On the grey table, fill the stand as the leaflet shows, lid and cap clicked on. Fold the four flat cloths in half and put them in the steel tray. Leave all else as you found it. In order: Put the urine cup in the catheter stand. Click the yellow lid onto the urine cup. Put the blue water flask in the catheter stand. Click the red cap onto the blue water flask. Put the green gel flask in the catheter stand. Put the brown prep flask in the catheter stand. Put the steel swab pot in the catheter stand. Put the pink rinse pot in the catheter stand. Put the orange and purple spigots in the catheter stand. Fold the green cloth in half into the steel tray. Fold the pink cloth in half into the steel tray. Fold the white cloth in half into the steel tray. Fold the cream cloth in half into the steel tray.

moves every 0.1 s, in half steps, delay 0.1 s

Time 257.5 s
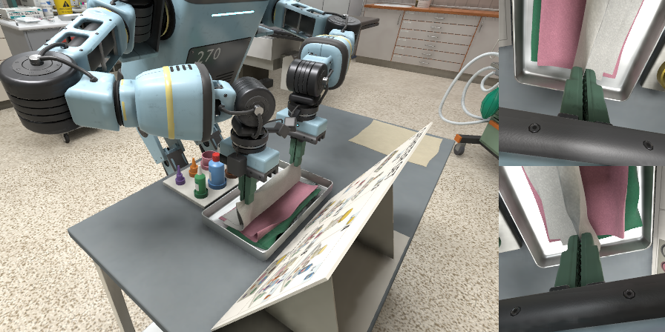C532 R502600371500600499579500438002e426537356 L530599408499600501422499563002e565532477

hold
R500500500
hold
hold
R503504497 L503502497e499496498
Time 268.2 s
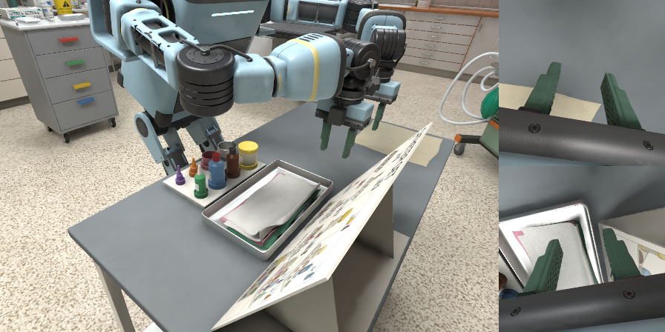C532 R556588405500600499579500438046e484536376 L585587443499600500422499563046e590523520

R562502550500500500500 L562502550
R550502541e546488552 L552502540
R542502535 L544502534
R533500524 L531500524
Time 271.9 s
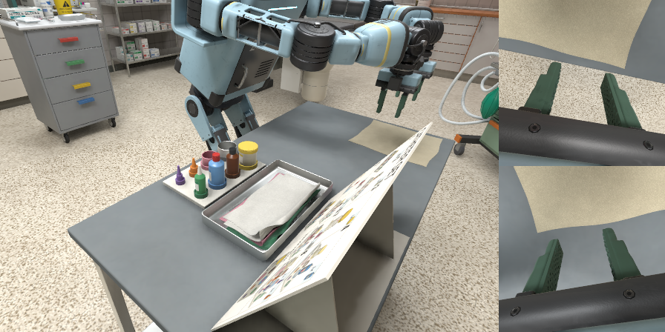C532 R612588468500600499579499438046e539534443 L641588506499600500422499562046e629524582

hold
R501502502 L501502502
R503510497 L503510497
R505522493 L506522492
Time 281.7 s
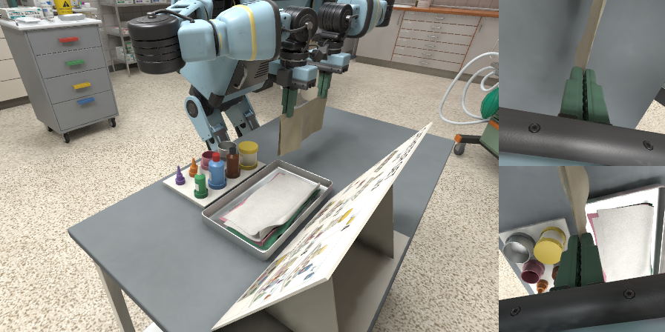C532 R527576430500600498579499438002e455527403 L556575467500600501422499563002e606519526

R499500498
hold
hold
hold
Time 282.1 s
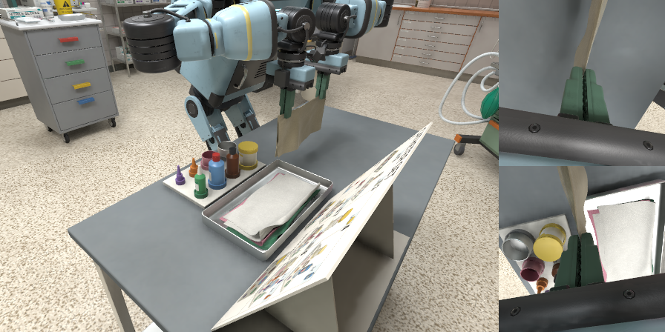C532 R526576429500600498579499439002e454527403 L554575467500600501422499563002e605519525

hold
hold
hold
hold
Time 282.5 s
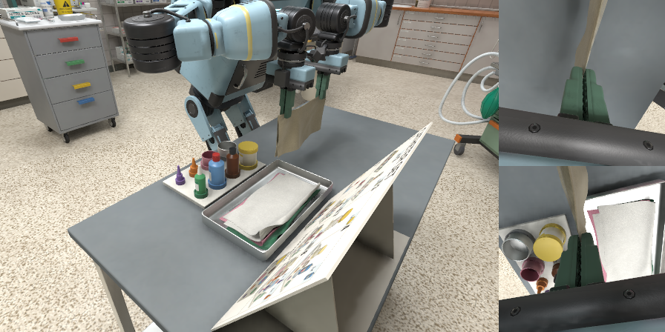C532 R526576429500600498579499439002e454527403 L554575467500600501422499563002e605519525

hold
B500499500
B500496500
B500491500
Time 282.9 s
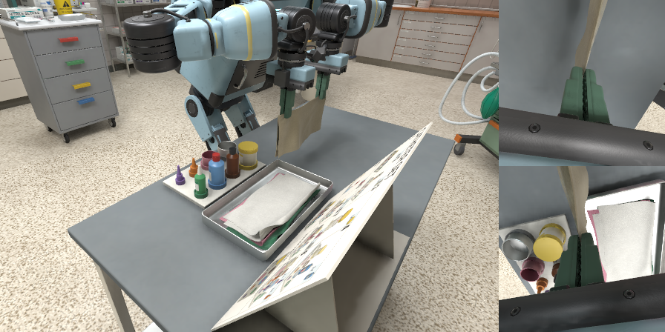C532 R526576429500600498579499439002e453527403 L554575467500600501422499563002e605519525

B500486500
B500482500
B500477500
B500473500
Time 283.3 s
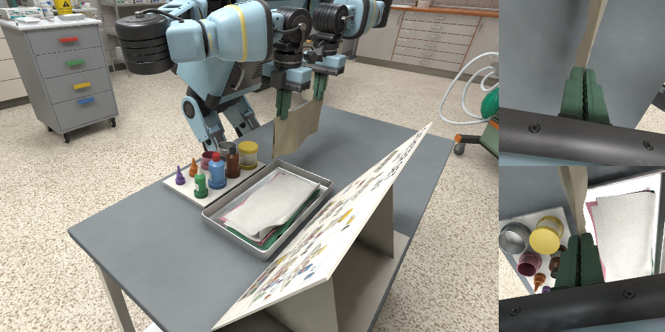C532 R522576425500600498579499439002e450527399 L551575462500600501422499563002e601519521

B500470500
B499468500
B499465500
B500464500
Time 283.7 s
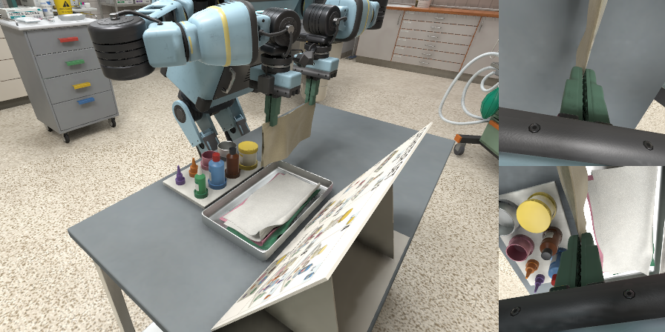C532 R514576415500600498579499439002e442527389 L543575452500600501422499563002e593519511

B500463500
B500463500
B500463500
B500465500
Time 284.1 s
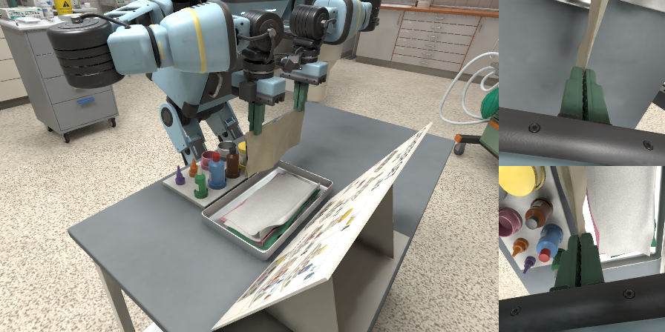C532 R504576402500600498579499439002e432527376 L533575440500600501422499563002e584519498

B499467500
B499469500
B500472500
B500476500
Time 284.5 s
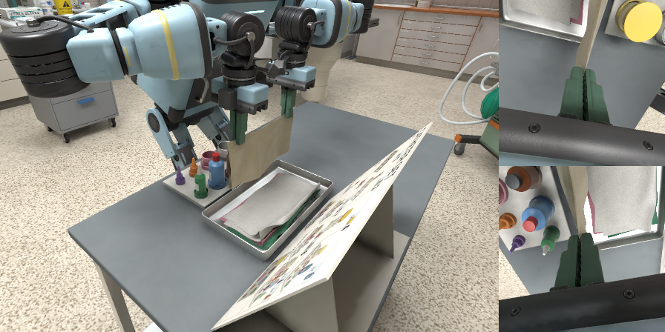C532 R495576391500600498579499439002e423527365 L524575428500600501422499563002e574519487

B500480500
B500484500
B500489500
B500494500
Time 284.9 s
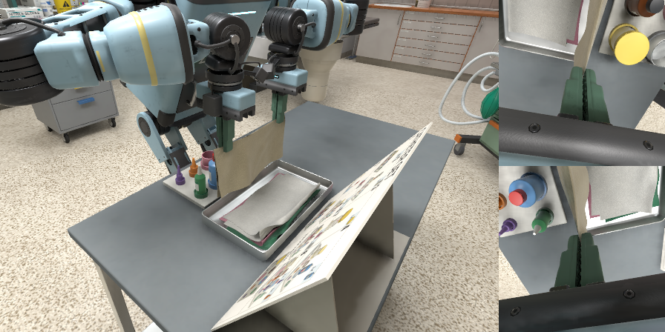C532 R489576383500600498579499439002e417527358 L518575421500600501422499563002e569519479

hold
hold
hold
hold
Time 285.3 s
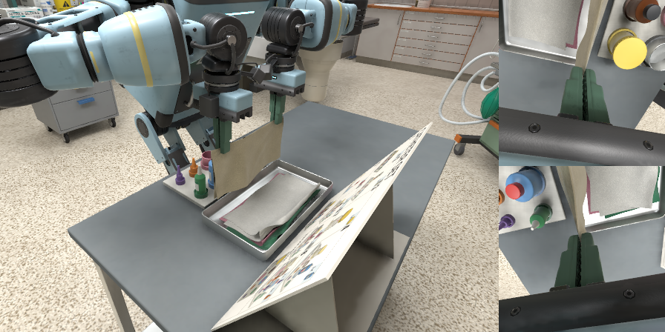C532 R489576382500600498579499439002e416527356 L517575420500600501422499563002e568519478

hold
hold
hold
hold
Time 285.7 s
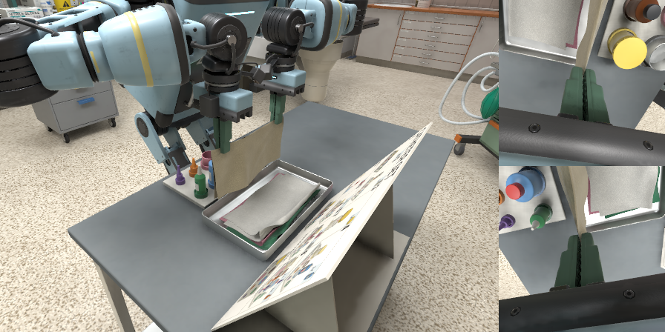C532 R489576382500600498579499439002e416527356 L517575420500600501422499563002e568519478

hold
hold
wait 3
R499506498 L499506498
R499512496 L499512496
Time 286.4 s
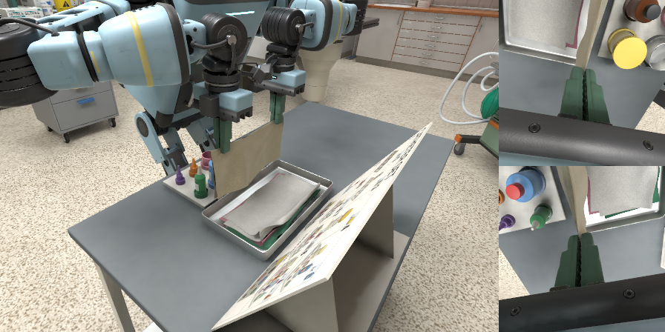C532 R489576382500600498579499439002e416527356 L517575420500600501422499563002e568519478

R498518494 L499518496
R499524493 L499522493
R504528492 L502526490
R508528488 L508528488
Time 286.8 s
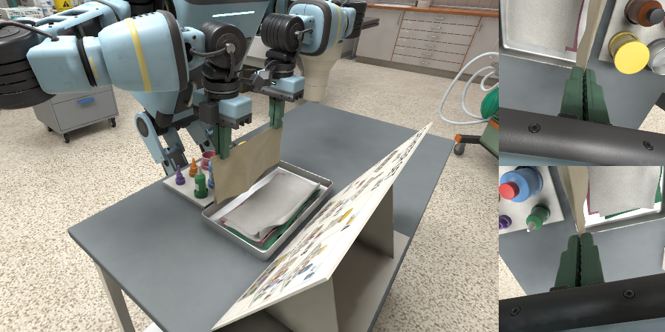C532 R488580381500600498579499439002e416528357 L517579419500600501422499563002e567521477

R513526487 L513528487
R517526486 L517526486
R518526485 L517524486
R518524485 L518522485
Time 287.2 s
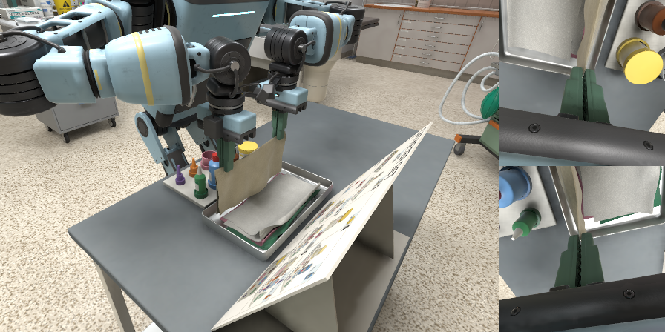C532 R491586378500600498579499439002e417531357 L520585416500600501422499563002e566525477

R517524486 L518522485
R518524487 L518524487
R518524485 L518524487
R518524485 L518524485
